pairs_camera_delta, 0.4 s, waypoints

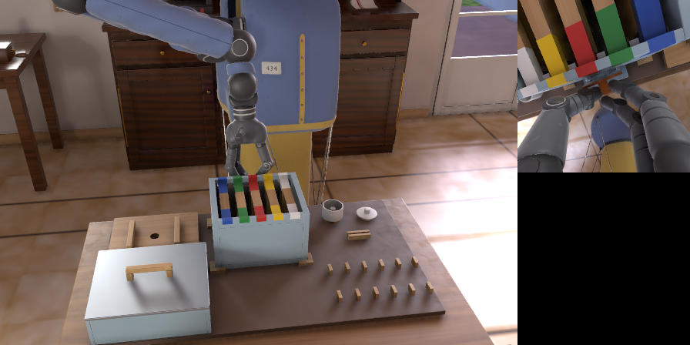R -22 21 1430, 8 94 34, -95 -2 30, 2, tips 0 -14 176, 15 17 178, -15 5 175. Base. Camera 893, -1 -85 -53

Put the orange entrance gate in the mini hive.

position x=+2 y=+1 z=-3 rotation rx=+0.0 ry=+1.1 rz=+2.0 grip=-2 thumb thumb_x=+0 thumb_y=+6 thumb_z=-2 index index_x=+0 index_y=-8 index_z=-3 middle middle_x=+0 middle_y=+0 middle_z=+0 | base forward=+0 left=+0 turn_left=+0.0
